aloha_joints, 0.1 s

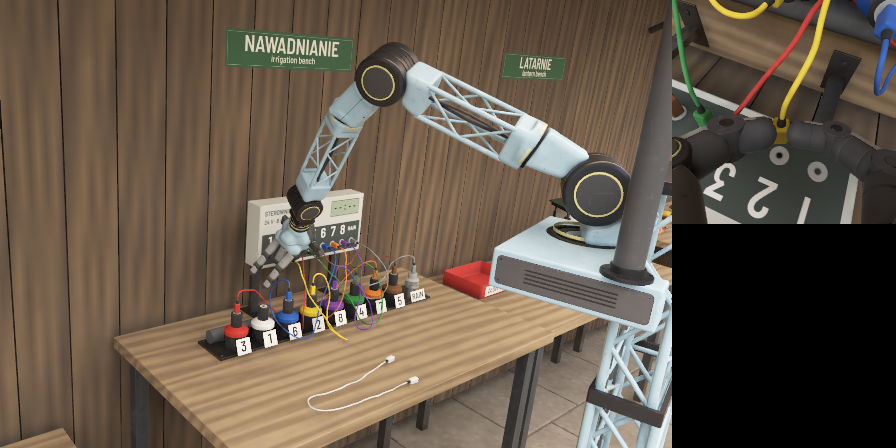R joints -18 63 -22 90 -54 11 -21, 897 -75 214, 42 -40 -81, 19 92 -35, 7, tips 0 -18 157, 30 126 155, 0 12 159, -30 126 155. Torso joints 776. Camera -219 1374 868, 53 -80 -28, -82 -57 8
[-0.311, 1.108, -0.380, 1.568, -0.937, 0.193, -0.358, 0.05, 0.000, -0.018, 0.157, 0.030, 0.126, 0.155, 0.000, 0.012, 0.159, -0.030, 0.126, 0.155, 0.776]

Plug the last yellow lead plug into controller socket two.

[-0.300, 1.106, -0.366, 1.559, -0.943, 0.204, -0.361, 0.00, 0.000, -0.001, 0.147, 0.030, 0.126, 0.155, 0.000, -0.014, 0.141, -0.030, 0.127, 0.155, 0.776]
